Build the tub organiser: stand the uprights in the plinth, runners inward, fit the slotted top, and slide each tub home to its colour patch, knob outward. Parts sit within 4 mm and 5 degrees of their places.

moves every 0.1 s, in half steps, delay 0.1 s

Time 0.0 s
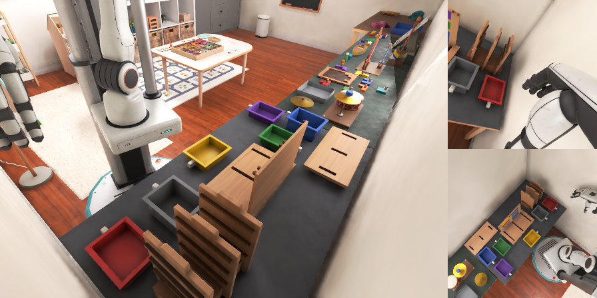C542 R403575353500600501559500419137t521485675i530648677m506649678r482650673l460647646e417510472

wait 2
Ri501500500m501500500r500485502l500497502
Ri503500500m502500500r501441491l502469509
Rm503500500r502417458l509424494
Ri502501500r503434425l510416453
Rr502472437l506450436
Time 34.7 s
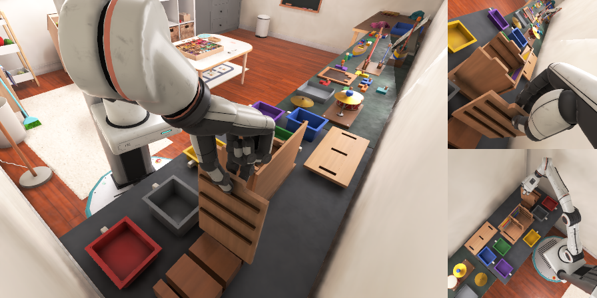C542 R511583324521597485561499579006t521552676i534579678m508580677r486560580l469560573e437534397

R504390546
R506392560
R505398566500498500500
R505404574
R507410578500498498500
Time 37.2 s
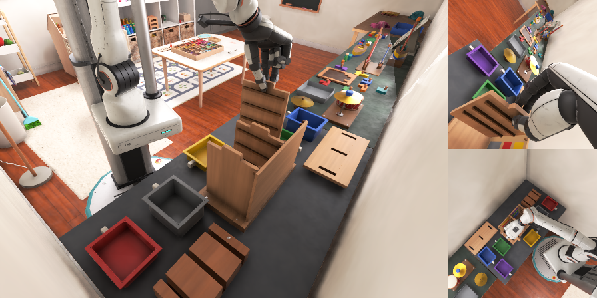C542 R540584419525595484560498580006t521552676i533579678m509580678r486561579l469560572e416508451

R540542490
R528522489
R512508492
hold
hold
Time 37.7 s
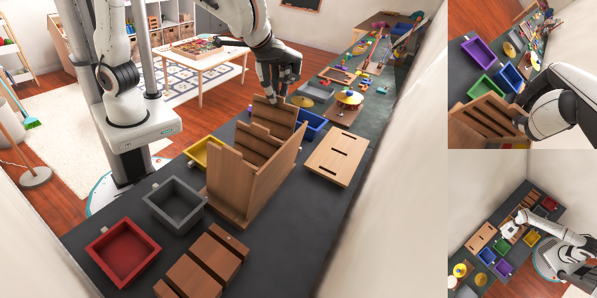C542 R548593418526595484560497580006t521552676i533579678m509580678r486561579l469560572e425510446

hold
hold
hold
R500500498
R504502496
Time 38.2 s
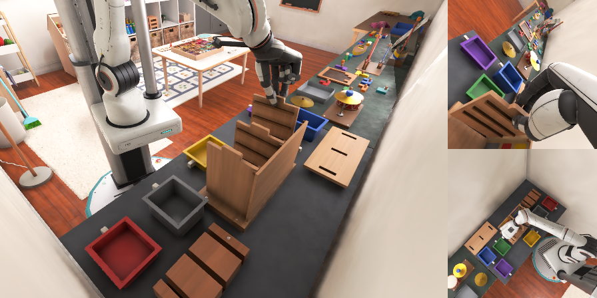C542 R549593418527595484560497580006t521552676i533579678m509580678r486561579l469560572e425510446

R506502496500502500500
R506502498
R506502498
R506504496500502498500
R504502496
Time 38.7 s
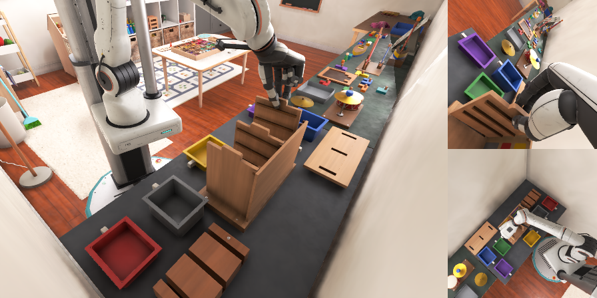C542 R551594417526595484561497579006t521552676i533579678m509580678r486561579l469560572e427510445

R504502498
R504502498
R502506498500502500500
R498506500
R496506500
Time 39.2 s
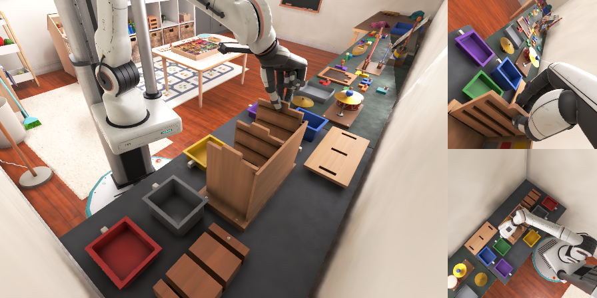C542 R552596416526595483563496578006t521552676i533579678m509580678r486561579l469560572e429511444

R496506500
R496508500
R496508500500502500500
R498506498
R500504496502500502500
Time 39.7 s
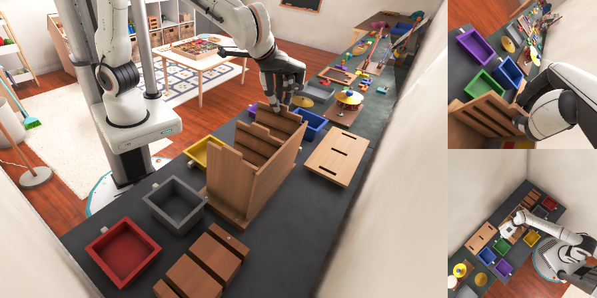C542 R552599416526595483563496577006t521552676i533579678m509580678r486561579l469560572e429511444

R502504494
R504504494502500502500
R504504494502500502500
R504504494502500502500
R502502494502500502500
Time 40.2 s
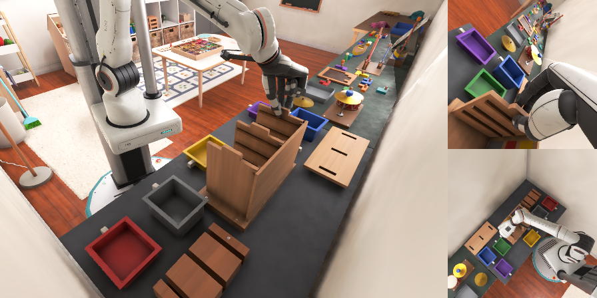C542 R554601415523596485563497577006t521552676i533579678m509580678r486561579l469560572e432512442

R500500496502500502500
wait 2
Rt502520493i498487495m499491496
R498498500t501507498i499496499m500497499
R498496500t500499500i500501500m500501500
Rt500499500m500501500
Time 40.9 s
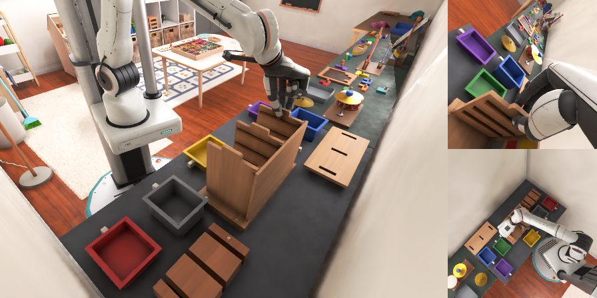C542 R554602414522597486563497577008t521551676i533579678m509581678r486561579l469560572e434512441

R498494500t500499500i500502500m500502500
R498492500t500498500i500502500m500502500
R498484500t500495500i500507500m500506500r500499502l500499502
R500476500500502500500t500489500i500511500m500511500l500500504
R506466500500506502500t500485500i500515500m500514500r500497508l500498505
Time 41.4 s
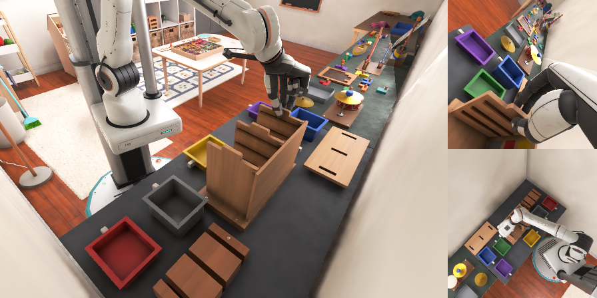C542 R555599414522596486564496577019t521546676i533586678m509587678r486561580l468559574e434512441

R518462503500512504500t500483500i500517500m500516500r500498505l502497508
R544466504500526510500t500483500i500517500m500517500r500498509l502497505
R566478507499538516500t500483500i500517500m500517500r500499507l501498504
R580490507499546516500t500483500i500517500m500517500r500498504l500500503
R586496508501550514500t500483500i500517500m500516500r500500502l500500503
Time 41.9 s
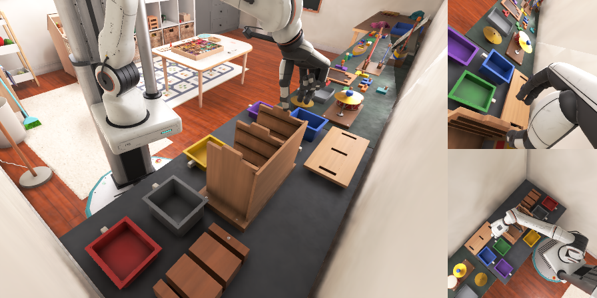C542 R565592415508598482579504561073t521519676i533613678m509614678r486557592l470555582e439514441

R588510510504554512500t500489500
R588526514504556508500
R587544516506556504500r500500501
R583556517506556500500
R581566517506556498500
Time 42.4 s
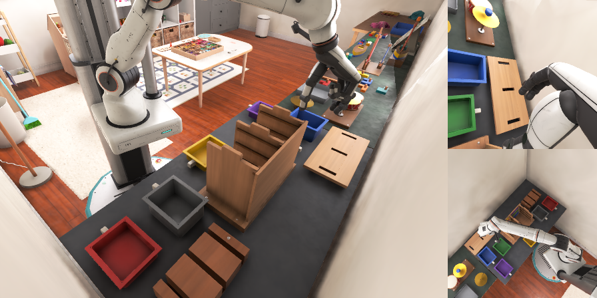C542 R588599419489599488598513514101t521505676i533627678m509627678r486557594l469556585e461525441

R581572521504556494500
R577580523504556490500
R571586525503556486500
R563590525501556484500
R559592526497552482500
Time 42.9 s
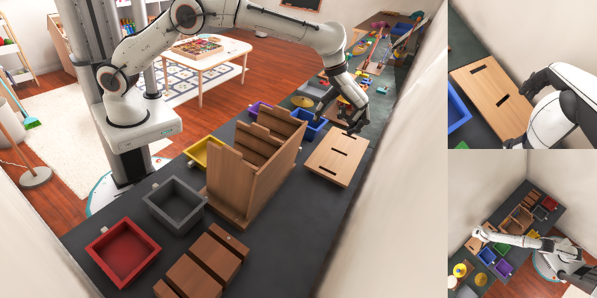C542 R609621425490600500592509462101t521505676i533627678m509627678r486557594l469556585e478541444

R547582522497540484500
R531566515496528488500
R514538507496514494500
hold
hold
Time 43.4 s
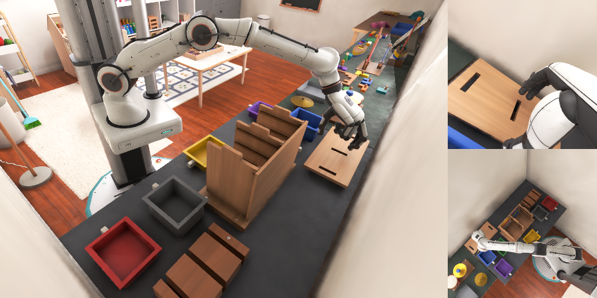C542 R619638429499600500578500438101t521505676i533627678m509627678r486557594l469556585e487554450

hold
hold
Rt500495500i500508498m500503499r500500501
Rt499476497i499527490m499518495r499502516l501499505
Rt501458487i497539483m498536486r496531552l499506536
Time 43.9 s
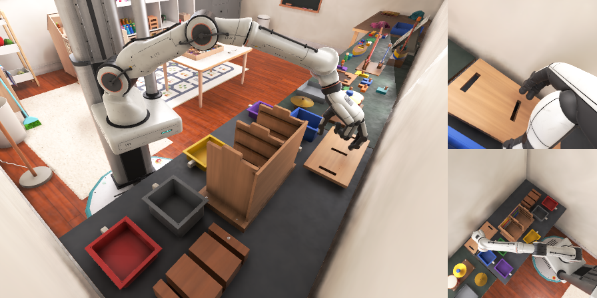C542 R619638429500600499579500438109t521502677i533633677m509629677r486557595l469556585e487553450

Rt500456479i497543475m497545478r491586560l492552562
Rt498469478m497537477r495616528l486611533
Rt500483484i499515487r501590494l487611488
Rm499508493
Rm500503498r502514491l500518482
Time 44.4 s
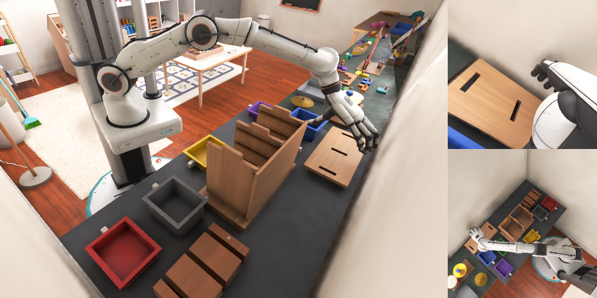C542 R619638429500600499579500438137t521448650i530683648m505684650r481678648l456671626e487553450

R498498500t500502501i500499503m500498503r500500501l503497503
R502504496t500509506i500493509m500492509r500492509l504490512
R508512490t500510510i500488512m500487512r500489512l503490511
R513518487t500512511i500486513m500487512r500489511l502491509
R517520485t500510508i500487510m500489510r500490509l501496504
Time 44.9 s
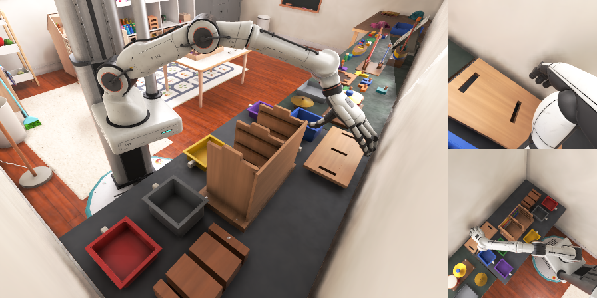C542 R620640428499600499579500438137t521457657i530675658m505674660r482675655l460667630e489556450

R514520489500500498500t500510506i500494505m500495504r500494505l500496503
R510522492t500505504i500499501m500500499r500496503l500498502
R504520494t500502501i500496501m500498499
R500520496t500495497i500498501m500498502
R500518498t500497498
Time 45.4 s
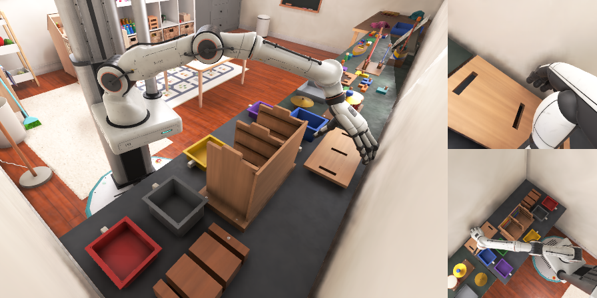C542 R624646425500600500579500438137t521467665i530664666m506666665r482666662l460663634e492563448

R500520500t500501500
R498518500
R498514500t500509504i500494503m500496501
R498506500t500501500i500500501m500500501
Rt500499500m500501500
